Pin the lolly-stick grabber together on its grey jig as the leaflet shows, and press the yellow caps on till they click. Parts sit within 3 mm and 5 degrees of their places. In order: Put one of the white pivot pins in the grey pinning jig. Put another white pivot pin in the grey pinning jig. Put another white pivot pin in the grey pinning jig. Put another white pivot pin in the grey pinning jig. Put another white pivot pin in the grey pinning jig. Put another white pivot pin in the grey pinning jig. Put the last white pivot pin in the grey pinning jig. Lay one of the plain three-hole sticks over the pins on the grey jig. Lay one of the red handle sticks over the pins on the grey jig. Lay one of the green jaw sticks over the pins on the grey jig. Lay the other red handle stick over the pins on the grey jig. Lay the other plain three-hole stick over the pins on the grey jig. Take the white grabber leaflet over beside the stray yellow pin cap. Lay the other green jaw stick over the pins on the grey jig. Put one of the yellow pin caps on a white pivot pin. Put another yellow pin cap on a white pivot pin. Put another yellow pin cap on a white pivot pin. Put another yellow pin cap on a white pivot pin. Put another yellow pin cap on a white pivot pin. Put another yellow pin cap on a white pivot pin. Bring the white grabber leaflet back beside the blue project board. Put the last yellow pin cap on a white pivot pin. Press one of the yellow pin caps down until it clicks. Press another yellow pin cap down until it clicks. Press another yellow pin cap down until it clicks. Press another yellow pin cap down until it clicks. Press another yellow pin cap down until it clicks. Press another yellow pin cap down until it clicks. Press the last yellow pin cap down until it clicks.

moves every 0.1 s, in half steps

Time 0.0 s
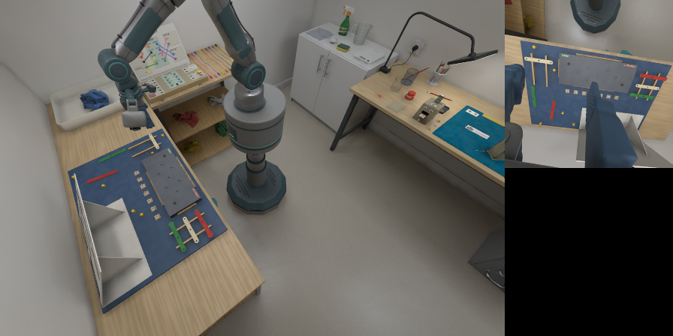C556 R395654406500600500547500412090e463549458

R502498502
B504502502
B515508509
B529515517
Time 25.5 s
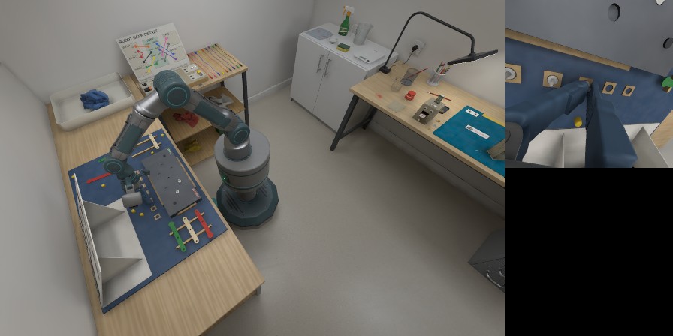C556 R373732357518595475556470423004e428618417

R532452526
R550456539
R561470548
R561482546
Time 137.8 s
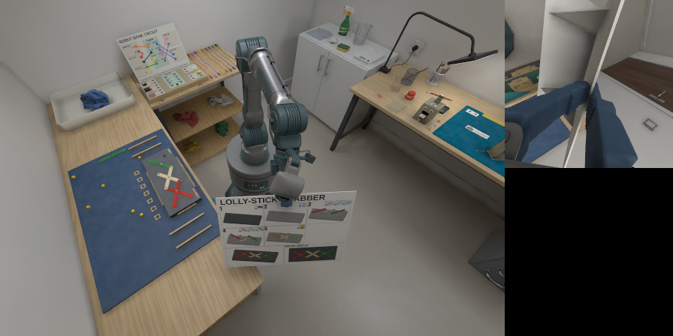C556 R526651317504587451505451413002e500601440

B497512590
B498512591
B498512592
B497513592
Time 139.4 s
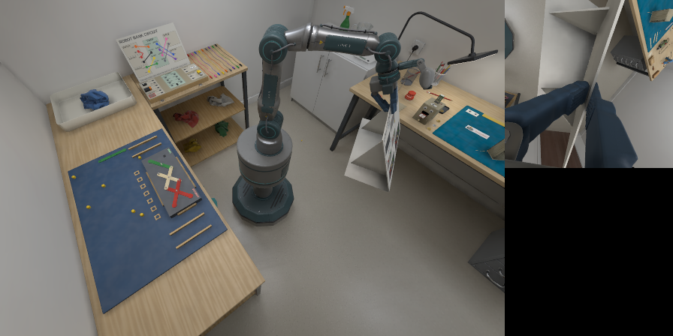C556 R642651424545587480579451464002e520601458

B497512588
R498496500500500498500 B498512586
B498511584
B498511582
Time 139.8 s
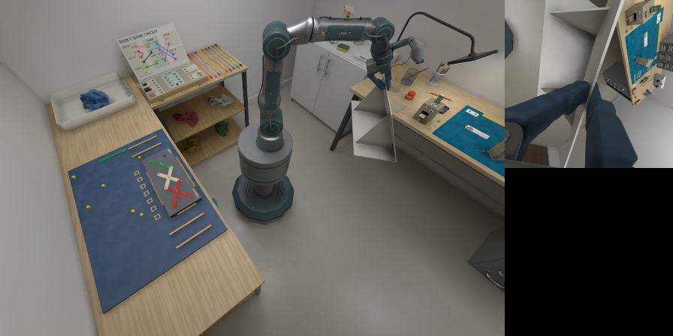C556 R648651461548587492586451484002e522601464

R496496499 B497511580
B497511578
B498510576
B498510574
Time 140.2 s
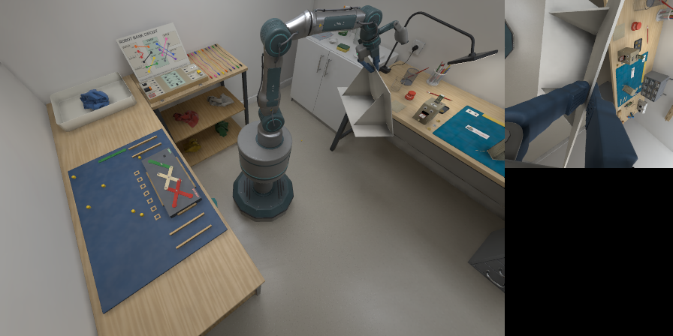C556 R645651495549587503587451504002e521601470

B498509571
B498509568
B498509565
B498509563
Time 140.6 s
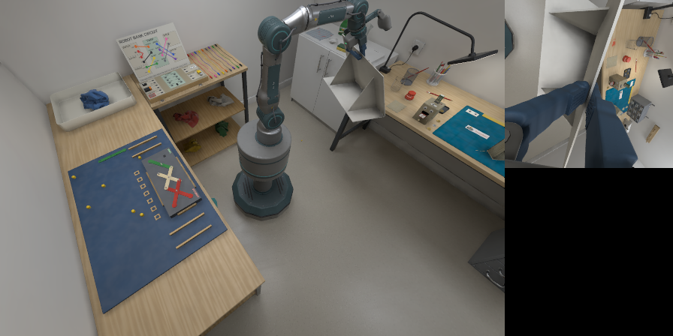C556 R637651523547587512585451520002e520601475

B498508560
B499508556
B499507553
B499507550
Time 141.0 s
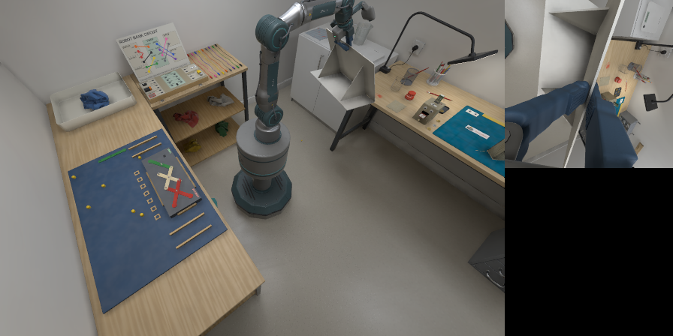C556 R626651546545587520580451534002e519601479

B499506546
B499506542
B499505539
B499505536
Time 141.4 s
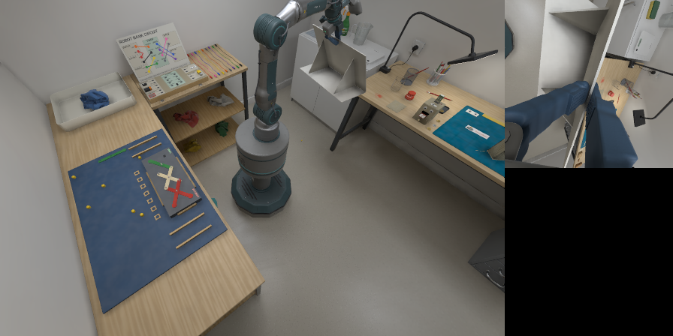C556 R615651561542587525575451544002e517601482

B499504532
B499504528
B499503524
B500503520
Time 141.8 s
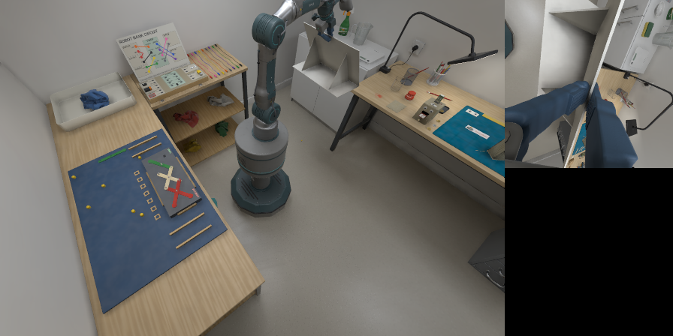C556 R606651571540587529572451550002e515601484

B500502516
B500502512
B500501509
hold
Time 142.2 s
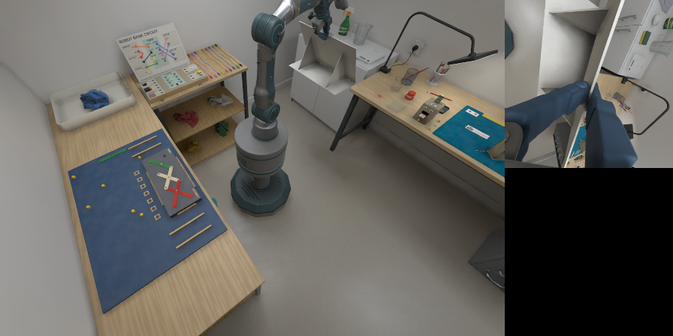C556 R602651575539587530570451552002e515601485

B503500505
B512501512
B524501524
B537502536
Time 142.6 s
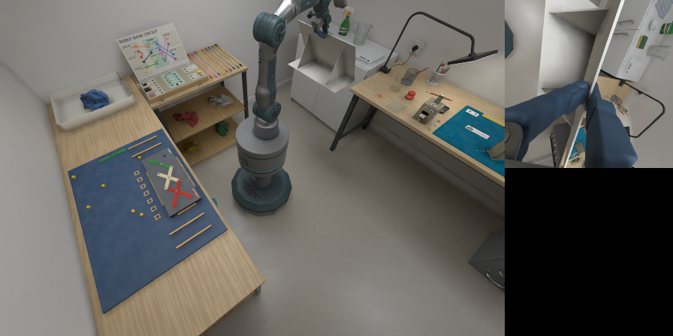C556 R602650581538587532568451555002e518601488

B548502546
B557504555
B563505562
B567505567
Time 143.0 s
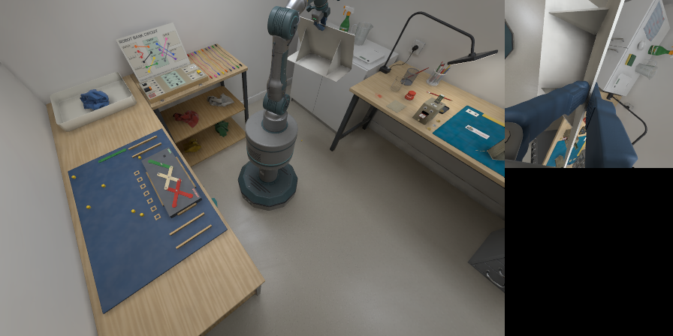C556 R603651608532587537559451564002e533601504

B569505569
B569505568
B565505564
B559504558
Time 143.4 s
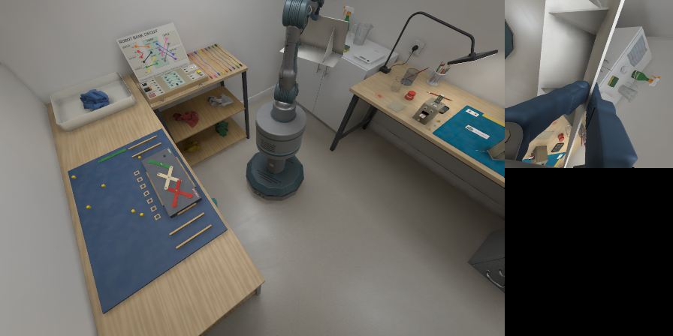C556 R598651643525587542546451574002e549601527

B551503550
B542502541
B530502530
B517501517
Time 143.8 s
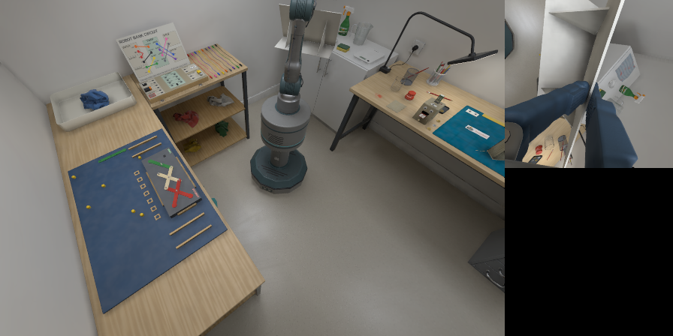C556 R591651663520587545537451579002e556601542

hold
hold
hold
hold
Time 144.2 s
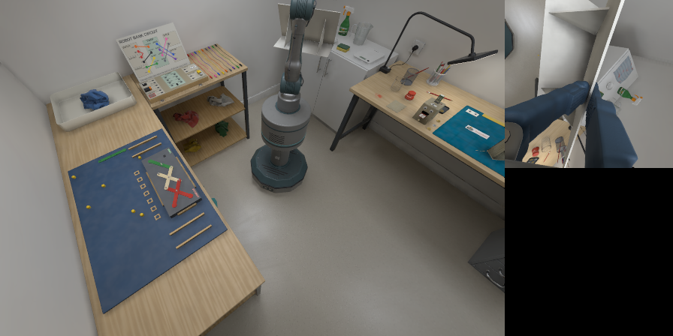C556 R589651665519587545535451580002e557601544

hold
hold
hold
R502502498502498500500
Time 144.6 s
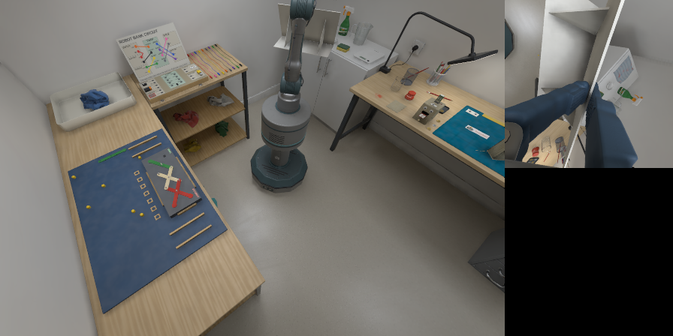C556 R590651666519587545535451580002e557601544

R504510497502494500500
R506524497500488500500
R508536497500482498500
R512556496500474498500
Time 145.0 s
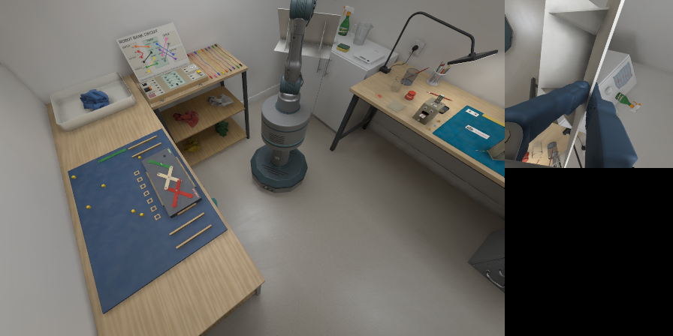C556 R591658666514587547527451583002e557601544

R516568496500468498500
R519584493500462500500
R521594493500458498500
R523602493500454498500
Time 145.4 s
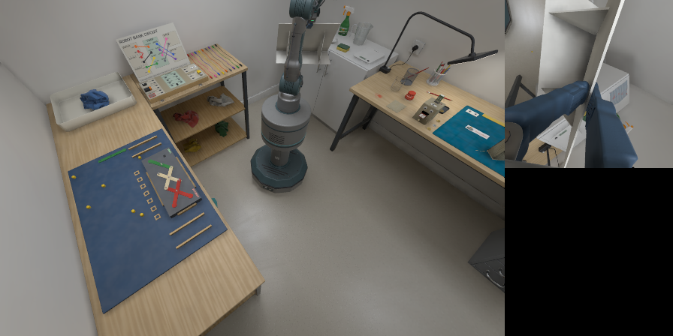C556 R595676665500587550502450587002e558601547

R523604493500452498500
R523606493500452498500
R521606493500452498500
R519606493500452498500
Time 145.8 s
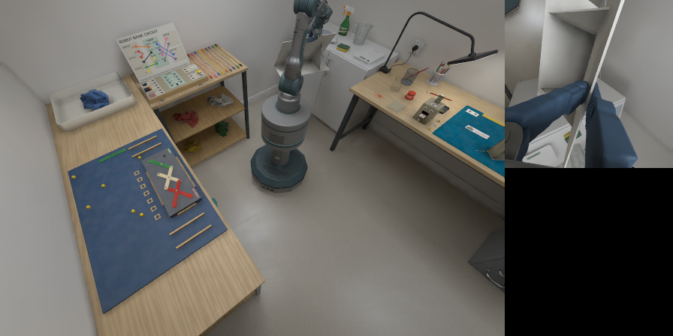C556 R599698665483586547472450582002e565602558

R519608493500452498500
R519606491500452498500
R517606492500452498500
R515606492500452500500
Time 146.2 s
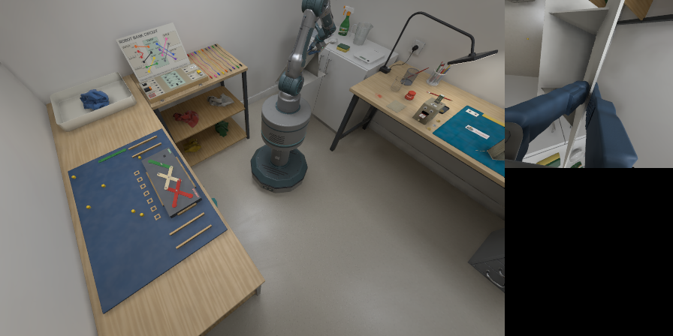C556 R603721664469587539445450567002e578607574

R513608492500452500500
R511608492500460500500
R511608494500470498500
R509608495500484500500
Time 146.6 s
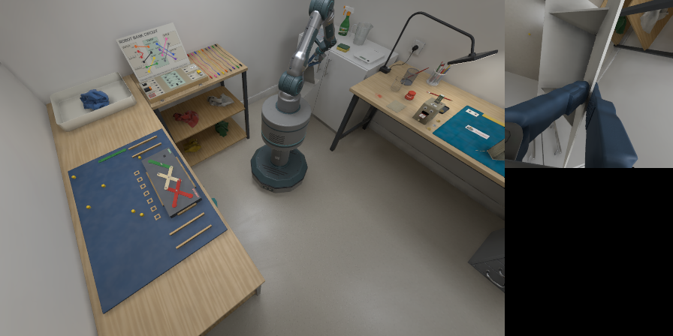C556 R605741663460587530430450551002e591618589

R509608495
R507608495
R508608497
R506608497
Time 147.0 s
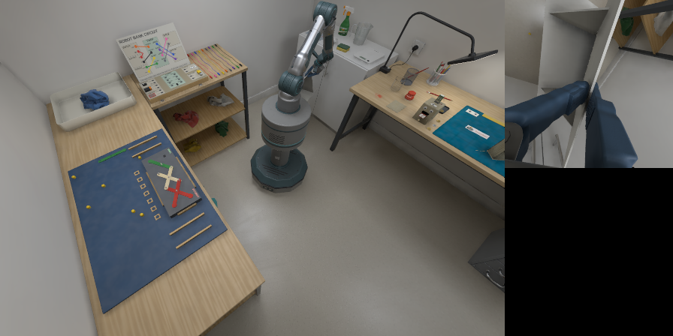C556 R607764662459586529429450549002e601630601

R504608497
R502608498
R500608498
R500608498
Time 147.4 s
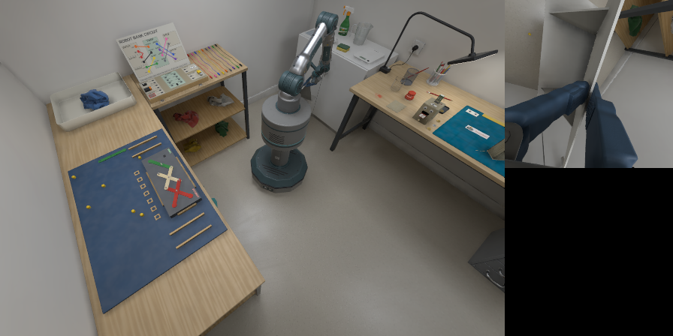C556 R608790662459586529429450549002e610646611

R498608498
R497608496
R497606496
R500606498
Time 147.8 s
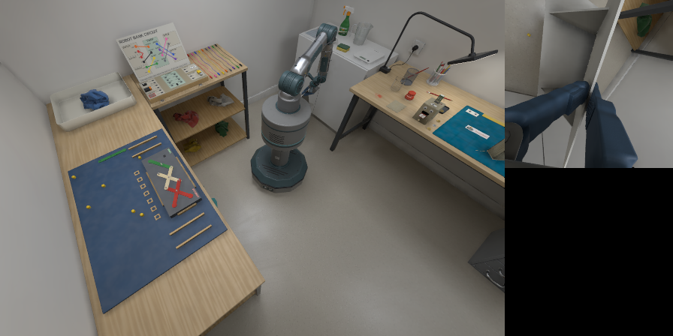C556 R608810662459586529429450549002e616664618

R500608500
R498608500
R498608498
R498608498
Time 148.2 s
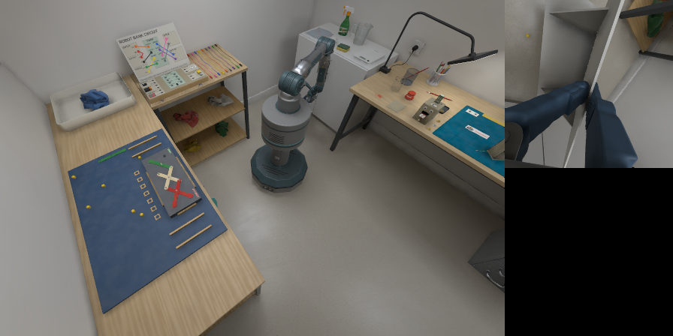C556 R608837662459586529429450549002e620686623

R500608498
R500602500
R500596500
R500588500
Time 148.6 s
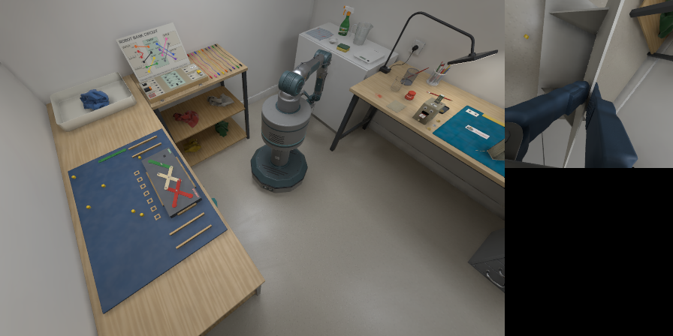C556 R608856662459586529429450549002e621708624

R500578498
R500564500
R500554500
R500542500
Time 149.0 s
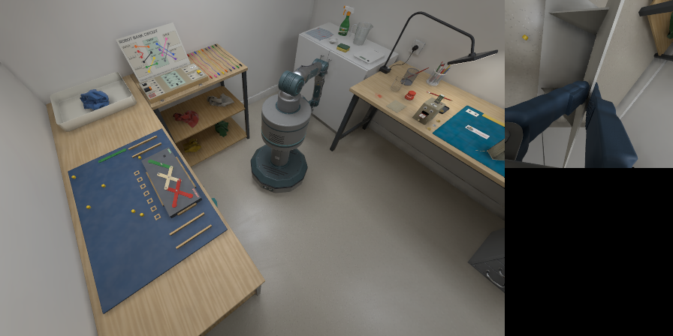C556 R608872662459587529429450550002e620723623

R500532500
R500520500
R498512498
hold
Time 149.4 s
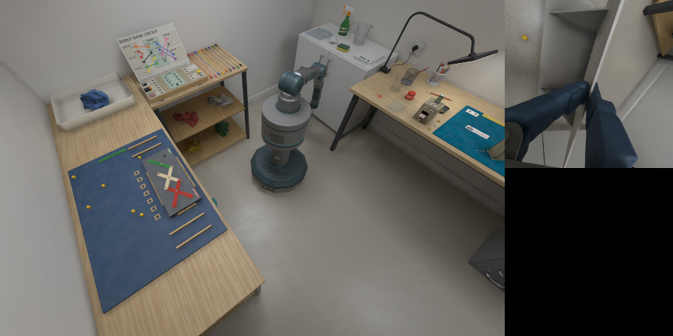C556 R608877662459587529429450550002e619730622

hold
R500496500
hold
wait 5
R498496502
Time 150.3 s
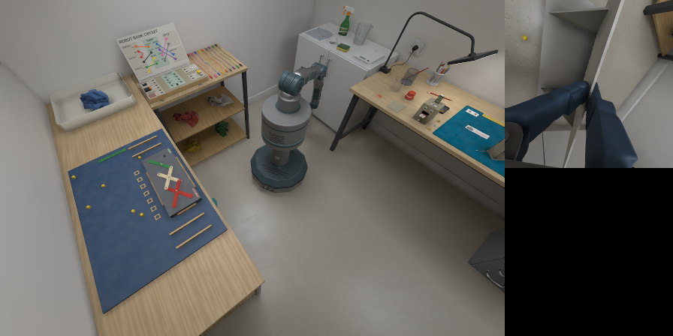C556 R608877662459587529429450550002e618730621

hold
hold
hold
R506502499
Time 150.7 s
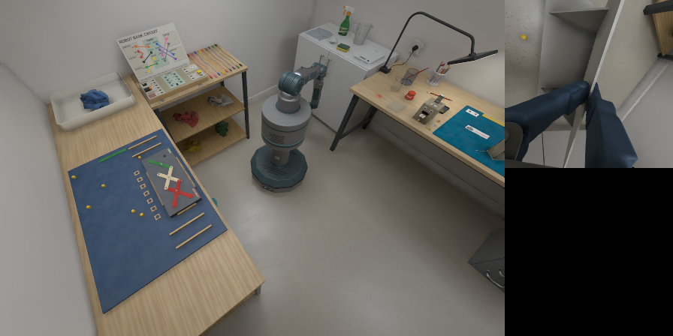C556 R608877662459587529429450550002e618730622

R512510500
R518516499
R520518501
R520518501
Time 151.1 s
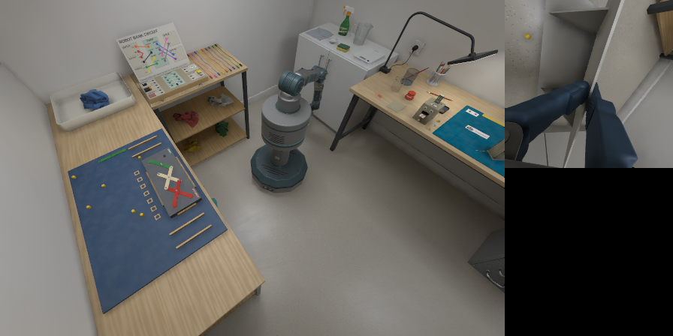C556 R612881663459586529429450550002e619735619

R516516502
R512514500
R508514499
R504514499
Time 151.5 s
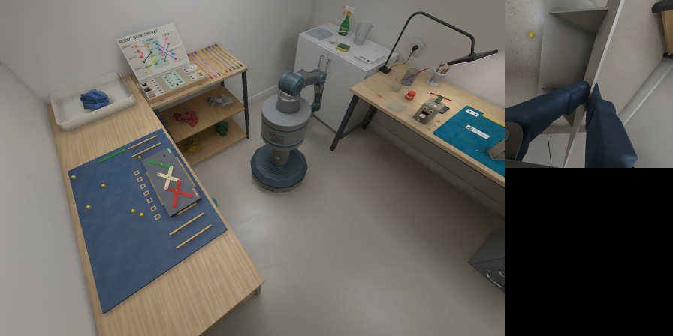C556 R614885663459587529429450550002e619740617

R502514500
R500510500
R500510498
R500506500
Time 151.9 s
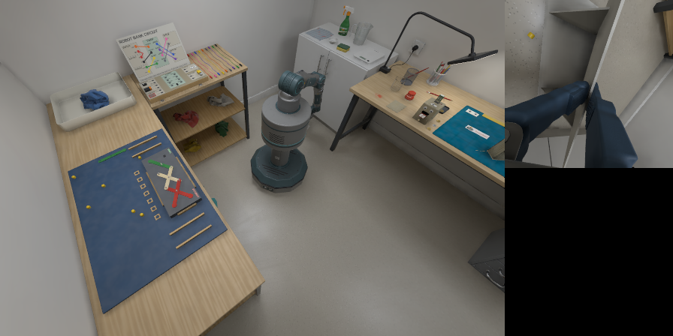C556 R614888663458586528430450550002e618744615

R500504500
R498504500
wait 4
R498500500
R498498500500500498526
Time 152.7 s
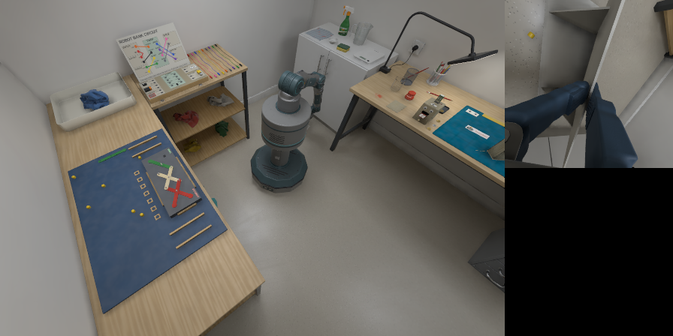C556 R614888663459586529430450550002e618744615

hold
hold
hold
hold
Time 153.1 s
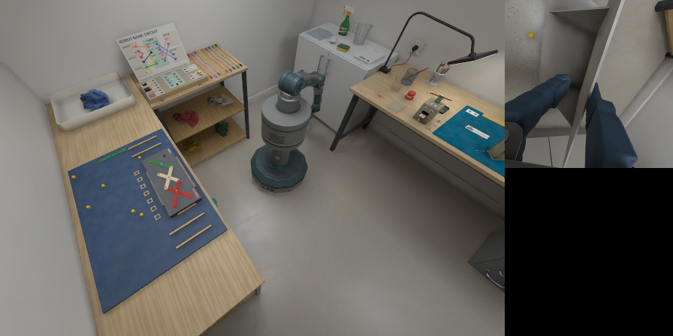C556 R614888663459587529429450550032e618744616

hold
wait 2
R494492503
R491486505
R494476503
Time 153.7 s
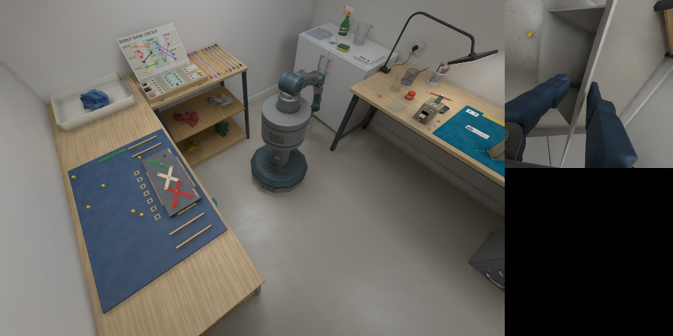C556 R613886664459587529429450550032e617743617

R503464495
R513454490
R518448483
R510458472
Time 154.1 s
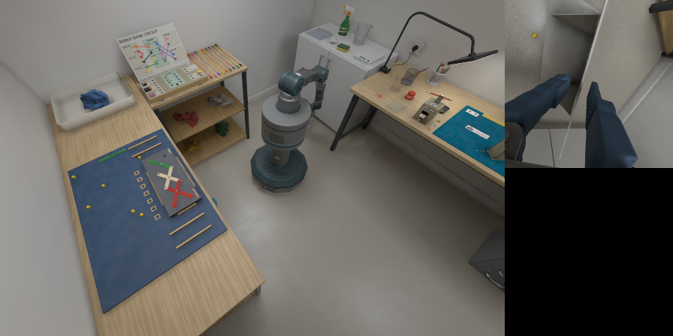C556 R616878661460587529429450550032e621733618

R501470462
R489484451
R483490448
R481496450
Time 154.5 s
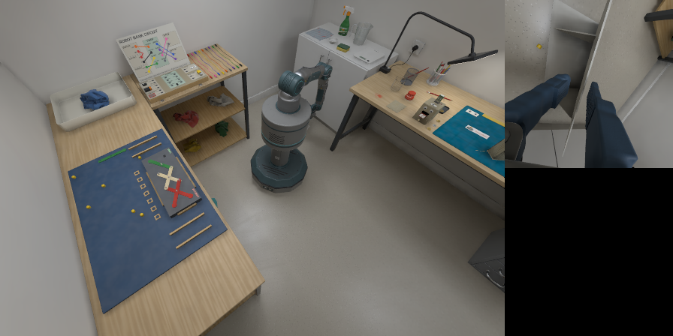C556 R614875652460587529429450550032e625727617

R484498458
R488498471
R492496483
hold
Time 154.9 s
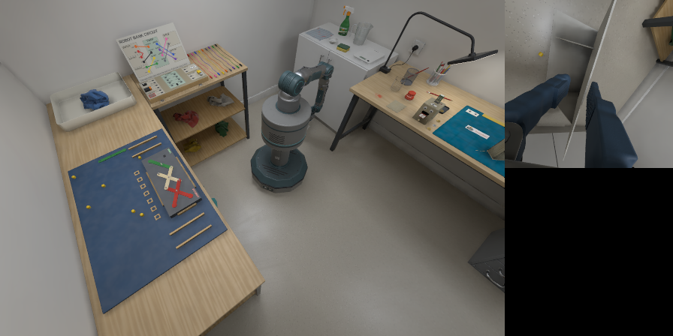C556 R612875646459587529429450550032e627725615

hold
hold
hold
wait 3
R498488498
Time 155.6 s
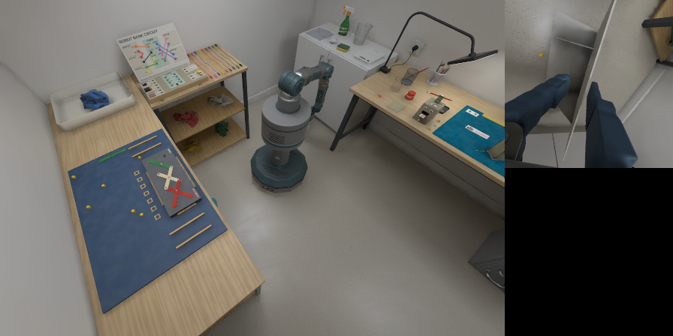C556 R612875646459587529429450550032e627725615

R498476498
R500454500
R500438500
R500418500
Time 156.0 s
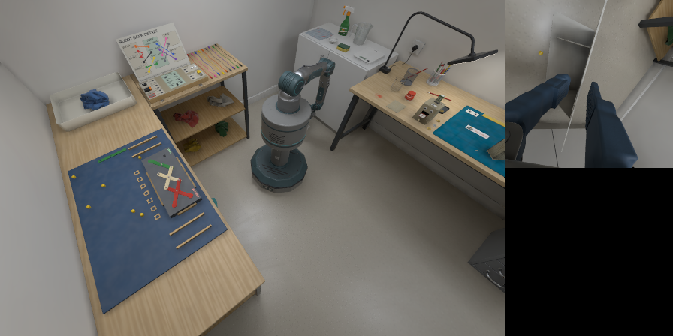C556 R612867646460587529429450550032e628717616

R499408496
R501402496500498502500
R501402494500500502468
R503398492502504498500
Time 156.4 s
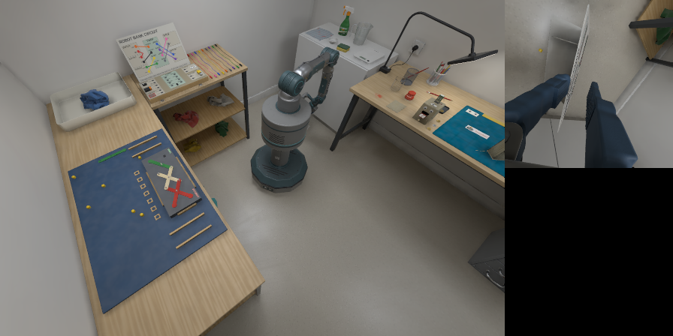C556 R613848646459587529429450550032e630698616

R505392489501510496500
R508388487503514494500
R512388484503516494500
R514388482503516494500
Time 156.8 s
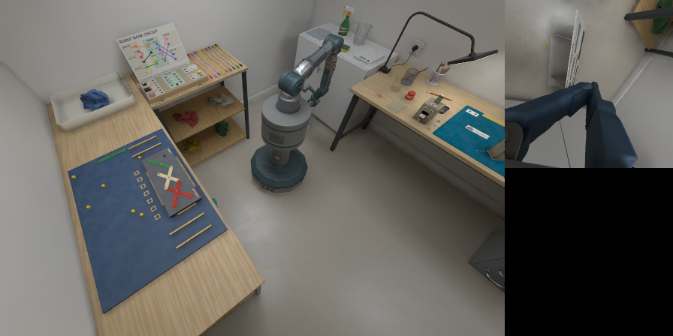C556 R615826643467588534432452555000e628675612

R514386482503514494500
R513386480503514494500
R513386480503516492500
R513388480503516492500
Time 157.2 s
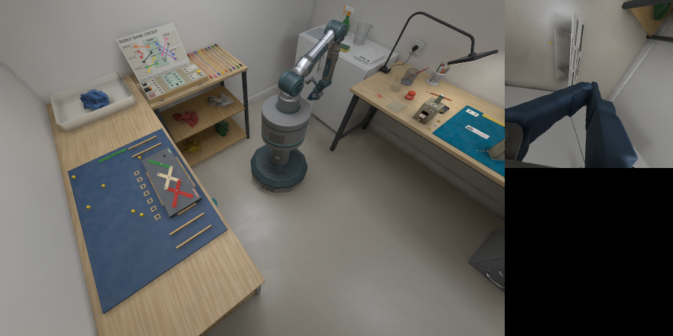C556 R618803639476588540436455562000e623652603

R513386480503516492500
R514386482501516492500
R514386482501516492500
R514388482501516492500
